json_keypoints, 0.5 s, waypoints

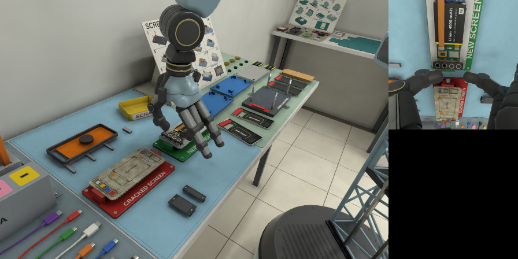R 710 -39 868, 0 0 -100, -78 63 0, 38, tips 0 -32 158, 30 125 157, 0 30 160, -30 125 157. Camera 740 553 1285, -12 -82 -56, -99 8 10
{"arm": {"points": [709.9, -39.6, 987.7, 732.6, -57.5, 867.7, 687.5, -20.9, 867.7], "thumb": [0.0, -31.6, 157.8], "index": [30.3, 124.7, 156.8], "middle": [0.0, 29.9, 160.4], "ring": [-30.3, 124.8, 156.9]}}

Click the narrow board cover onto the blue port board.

{"arm": {"points": [667.1, 104.9, 977.3, 695.0, 82.6, 857.3, 639.4, 127.7, 857.3], "thumb": [0.0, -38.5, 161.6], "index": [30.3, 125.0, 156.5], "middle": [0.0, 36.5, 163.3], "ring": [-30.3, 124.0, 157.4]}}
